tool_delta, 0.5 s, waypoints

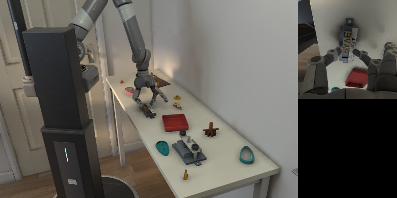R -44 693 1395, 5 100 3, 93 -6 37, 33, tips 0 -30 176, 30 112 167, 0 26 178, -30 107 170. Base. Camera 749, -2 43 90, 100 5 0

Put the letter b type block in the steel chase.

R593538483500496557501t500500500i500512490m500501500r500516488 B500500500
